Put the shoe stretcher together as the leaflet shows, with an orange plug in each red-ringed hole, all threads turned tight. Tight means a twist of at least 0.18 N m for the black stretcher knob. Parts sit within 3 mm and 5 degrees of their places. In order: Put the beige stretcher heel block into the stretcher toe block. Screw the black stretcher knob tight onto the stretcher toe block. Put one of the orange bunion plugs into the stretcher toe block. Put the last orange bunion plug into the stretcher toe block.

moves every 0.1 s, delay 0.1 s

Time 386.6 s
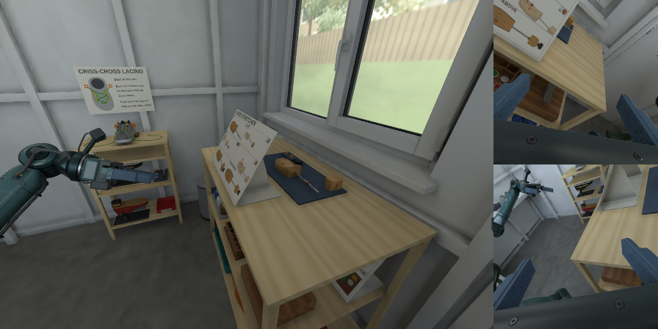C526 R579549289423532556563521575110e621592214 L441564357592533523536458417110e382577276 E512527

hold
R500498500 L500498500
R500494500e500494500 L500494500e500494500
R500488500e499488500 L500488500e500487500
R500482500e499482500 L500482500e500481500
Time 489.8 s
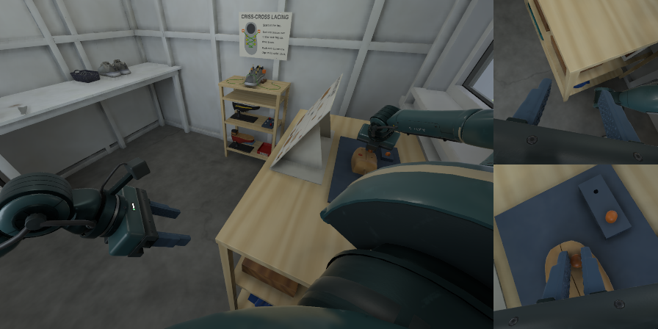C539 R622608402538581545577500436024e610537307 L467588307553577536552504415060e388562234 E461539

hold
R501498499
R501488499
R503476500499500501508
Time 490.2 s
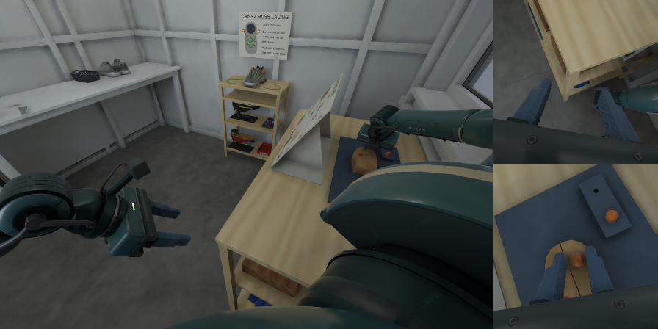C539 R622606401538581545577500436026e610536306 L467588307553577536552504414060e388562233 E461539

R514476501496499503500
R527485501493497505500
R536497502491496507500
R539504502490496508500
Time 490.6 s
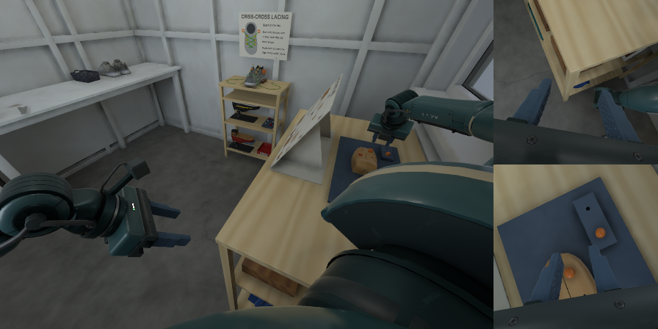C539 R630599402532586540579500438034e610536306 L467588307553577536552504414060e388562234 E461539

R533511501491497507500
R522520500494498504500
R512521500
R505512500
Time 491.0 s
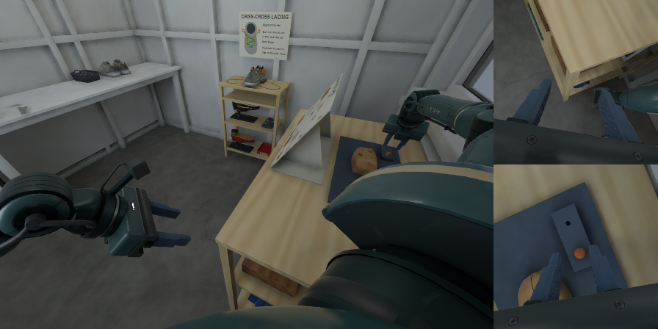C539 R641605402523592532581500441034e605541314 L467588307553577536552504415060e388562234 E461539

hold
R501499500500500500500
hold
hold
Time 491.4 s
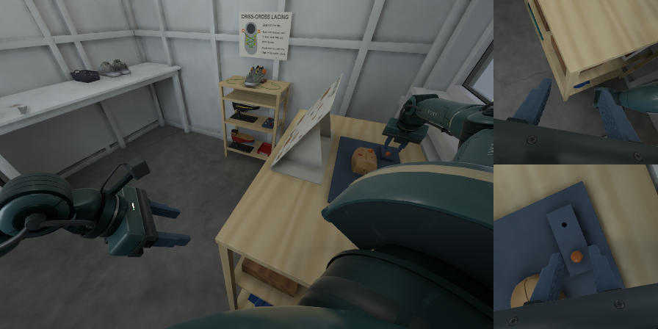C539 R642607402523592532581500441034e604542316 L467588307553577536552504415060e388562234 E461539

R499500500
hold
hold
R500505500
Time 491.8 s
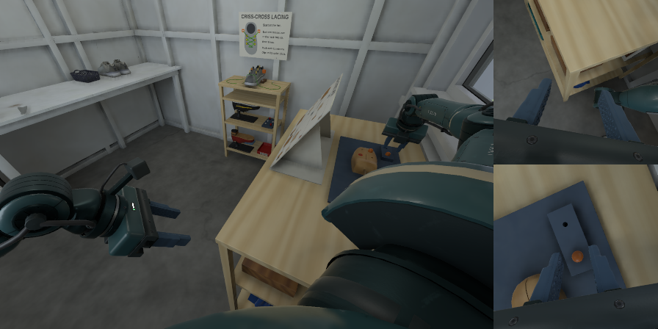C539 R642607402523592532581500442034e604542316 L467588307553577536552504415060e388562234 E461539

R500510500500500500497
R499512501
R499510501
R499508500
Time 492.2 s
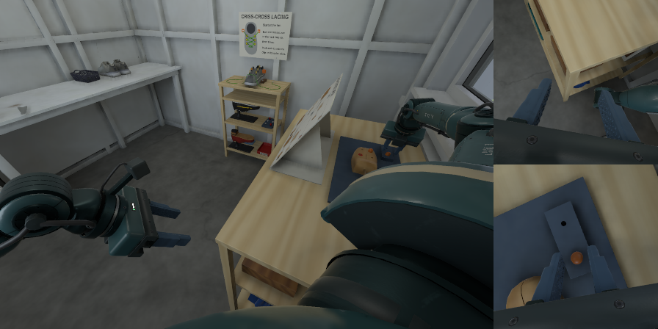C539 R642610403523592532581500441031e603542317 L467588307553577536552504415060e388562234 E461539

R500507500
hold
hold
hold
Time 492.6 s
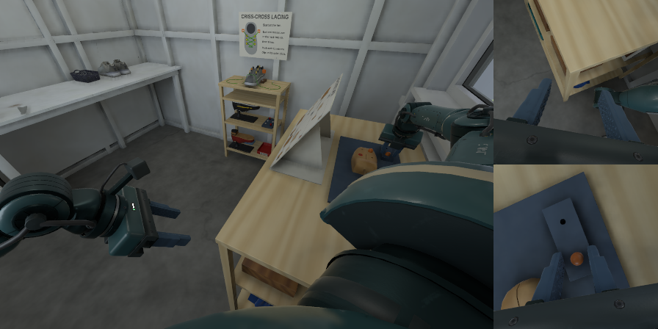C539 R642613403523592532581500442031e602543317 L467588307553577536552504415060e388562234 E461539

R500500499500500500469
hold
R500500500
hold
hold
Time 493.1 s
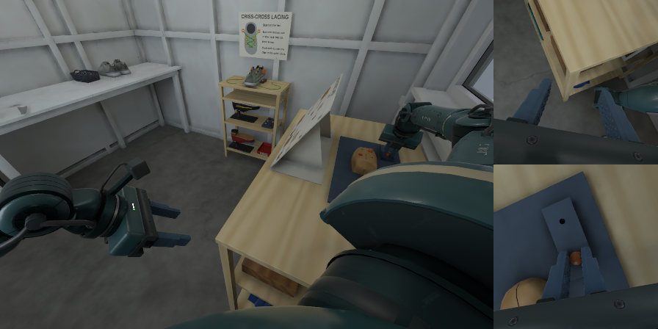C539 R642613402523592532581500442015e603543317 L467588307553577536552504415060e388562234 E461539

hold
R500499500
R500494500
R500487500
R500480500
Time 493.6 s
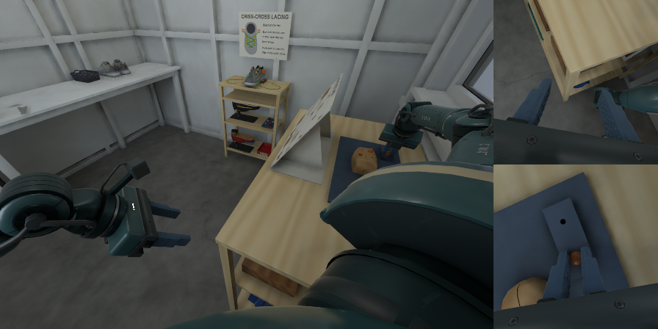C539 R642612403523592532581500442015e603543317 L467588307553577536552504415060e388562234 E461539

R498476499
R488476496
R476478493e514491480
R461486489e515491476
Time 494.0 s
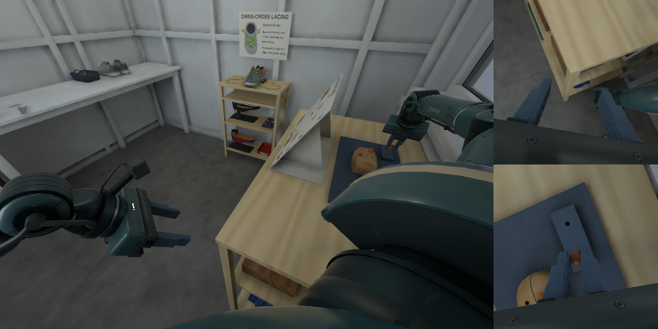C539 R640603402523592532581500442015e605540313 L467588307553577536552504414060e388562234 E461539

R450495485e513491479
R445501483e510493482
R445502484
R456506487
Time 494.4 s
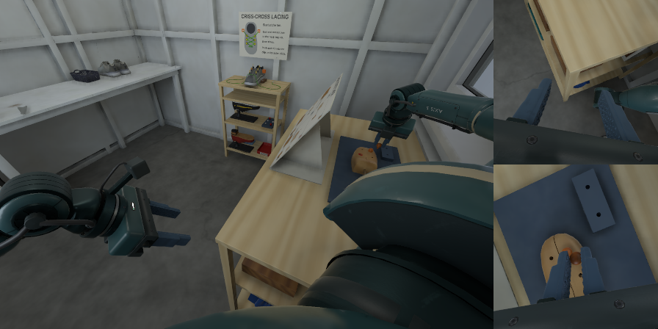C539 R621599396523592532581500441015e611536304 L467588307553577536552504414060e388562234 E461539

R469509491
R484507495
R494503498
hold
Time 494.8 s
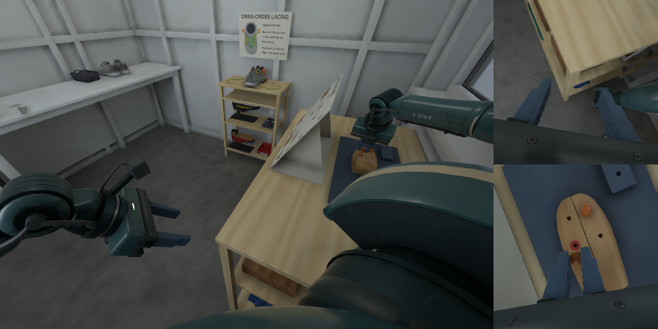C539 R608601392523592532581500441015e612536303 L467589307553577536552504414060e388562234 E461539

hold
R503502504
R506504508
R506506510
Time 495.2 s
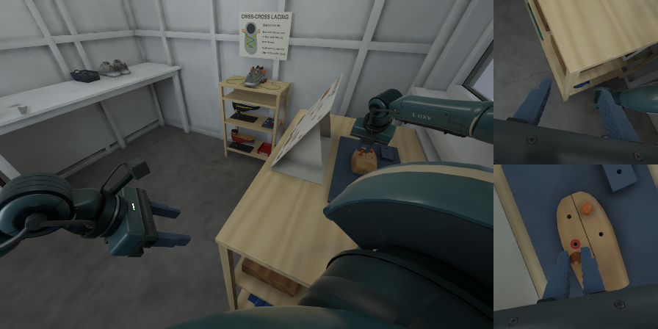C539 R608602393523592532581500441015e611536304 L467588307553577536552504415060e388562234 E461539

R505506508
R503505504
R501504501
R500504500
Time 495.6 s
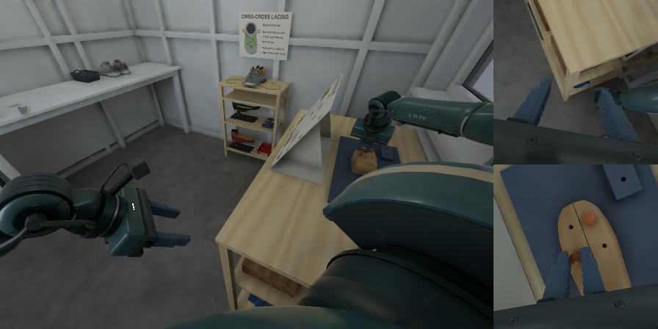C539 R610604396523592532581500441015e610537306 L467588307553577536552504415060e388562234 E461539

R500504500
R500505500
R500505500
hold
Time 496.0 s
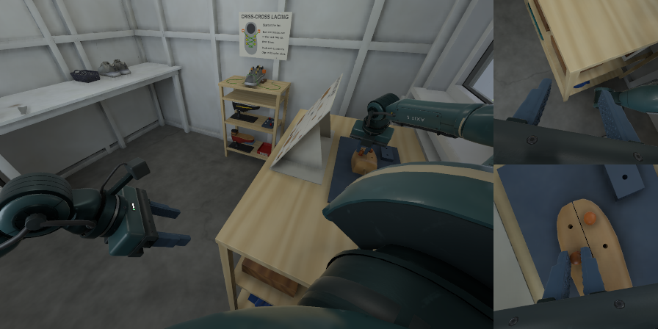C539 R610606396523592532581500442015e610537306 L467588307553577536552504415060e388562234 E461539

hold
hold
R500503500
R500506500
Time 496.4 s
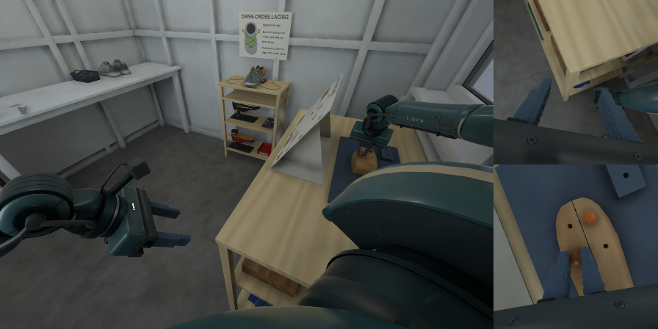C539 R610607396523592532581500441015e610537307 L467588307553577536552504415060e388562234 E461539

R500506500
R500503500500500500511
hold
hold
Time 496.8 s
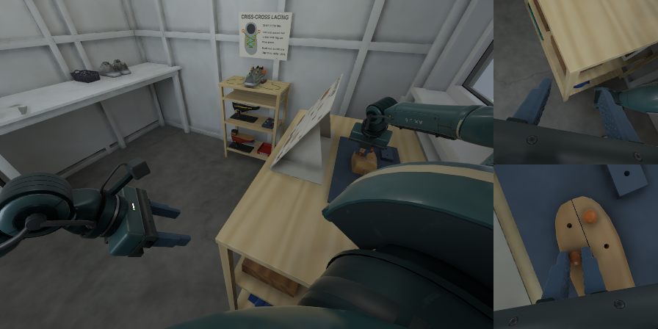C539 R610608396523592532581500441020e610537307 L467588307553577536552504415060e388562234 E461539

hold
R502499499
R501489499
R501476500500500500540
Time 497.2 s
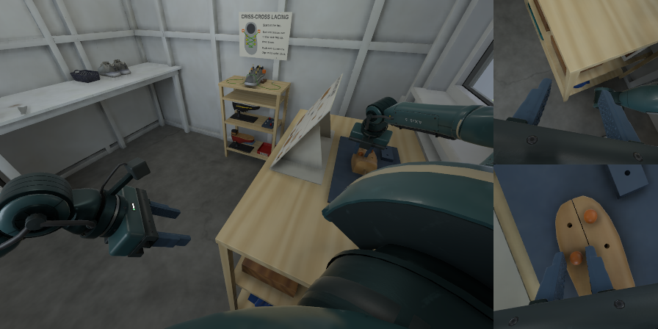C539 R610608396523592532581500441026e610537307 L467589307553577536552504414060e388562234 E461539

R501467500500500500540
R502465499500500500540
R503460498500500500540e503499495
R504455498500500500533e503502494
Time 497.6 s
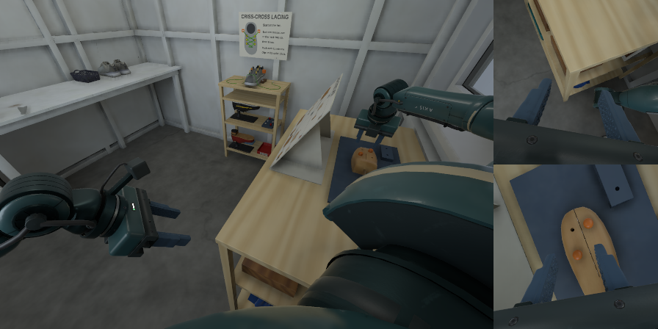C539 R610594395523592532581500441051e611536304 L467588307553577536552504415060e388562234 E461539

R504459498
R504469498
R502484499
R501494500
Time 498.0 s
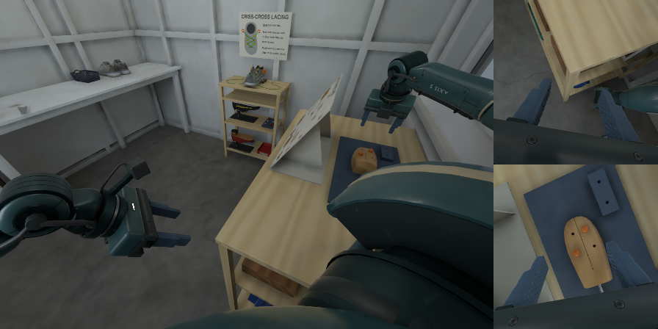C539 R612579395523592532581500442079e611536303 L467588307553577536552504414060e388562234 E461539

hold
hold
hold
hold
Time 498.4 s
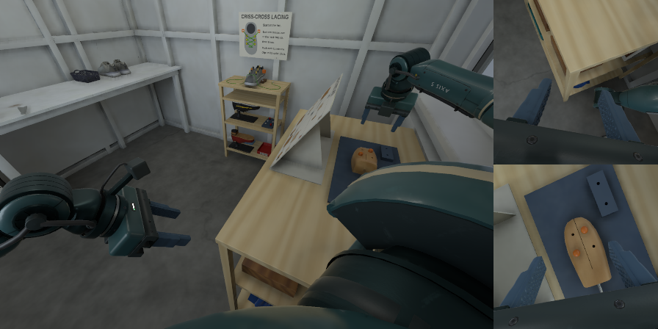C539 R612578395523592532581500442080e611536303 L467589307553577536552504414060e388562234 E461539

hold
hold
hold
hold
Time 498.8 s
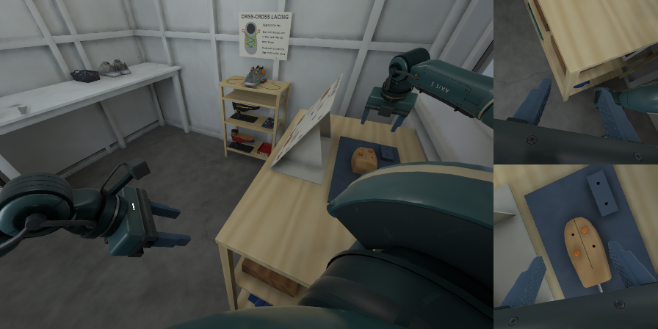C539 R612579395523592532581500442080e611536303 L467589307553577536552504415060e388562234 E461539

done
